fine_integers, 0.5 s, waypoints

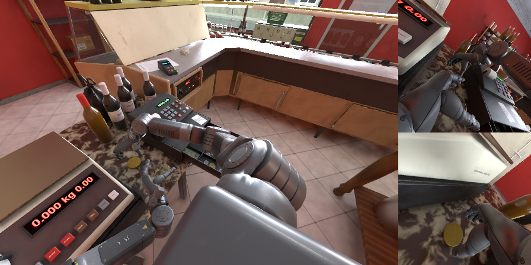R 541 -269 70, 0 -1 -100, 78 62 -1, 81, tips 15 -1 125, 21 94 125, 4 95 125, -12 95 121, -27 96 107. L 353 -283 123, 26 -93 -24, -96 -27 -1, 96, tips 15 12 123, 21 -106 124, 4 -106 125, -12 -106 122, -28 -104 103. Camera 59 -73 673, 34 -62 -71, -86 -52 4
54103,-26862,6995,-13635,-28299,153,8084,1472,-141,12465,2053,9419,12529,383,9467,12529,-1232,9524,12146,-2726,9575,10667,35329,-28307,12298,16106,-12262,12621,9600,1507,1180,12315,2110,-10560,12426,397,-10620,12529,-1249,-10558,12160,-2810,-10359,10268

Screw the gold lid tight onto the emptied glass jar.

54006,-26979,1958,-13647,-28315,143,8055,1453,-163,12460,2054,9272,12527,382,9309,12529,-1235,9364,12147,-2721,9477,10727,35320,-28414,5903,16114,-12260,12620,8410,1531,145,12424,2104,-9997,12547,400,-9841,12525,-1243,-9852,12160,-2813,-10236,10352
